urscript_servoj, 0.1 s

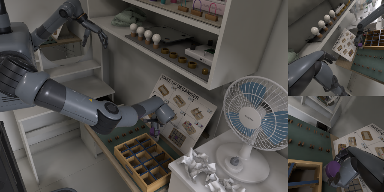R joints 53 31 -63 58 97 -46 -54, 645 -88 858, 1 2 -100, 31 95 2, 52, tips 17 12 124, 27 80 125, 6 80 125, -13 40 67. L joints -1 58 25 143 75 -94 17, 430 302 1213, 0 0 -100, -92 39 0, 96, tips 17 13 122, 29 -106 123, 6 -107 125, -18 -107 121. Torso joints 782. Base. Camera 178 -911 1669, 36 76 -54, 92 -39 6
servoj([0.9225, 0.5401, -1.0965, 1.0088, 1.6932, -0.7994, -0.9466]) # right
rq_move(117) # right
set_thumb([0.017, 0.012, 0.124]) # right
set_index([0.027, 0.080, 0.125]) # right
set_middle([0.006, 0.080, 0.125]) # right
set_ring([-0.013, 0.040, 0.067]) # right
servoj([-0.0104, 1.0204, 0.4335, 2.4985, 1.3022, -1.6388, 0.2980]) # left
rq_move(0) # left
set_thumb([0.017, 0.013, 0.122]) # left
set_index([0.029, -0.106, 0.123]) # left
set_middle([0.006, -0.107, 0.125]) # left
set_ring([-0.018, -0.107, 0.121]) # left
set_torso([0.782])
set_base([0.000, 0.000, 0.0000])

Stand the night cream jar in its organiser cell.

servoj([0.9214, 0.5422, -1.0969, 1.0112, 1.6924, -0.7993, -0.9456]) # right
rq_move(122) # right
set_thumb([0.017, 0.016, 0.124]) # right
set_index([0.027, 0.083, 0.125]) # right
set_middle([0.006, 0.082, 0.125]) # right
set_ring([-0.013, 0.041, 0.066]) # right
set_base([0.000, 0.000, -0.0006])
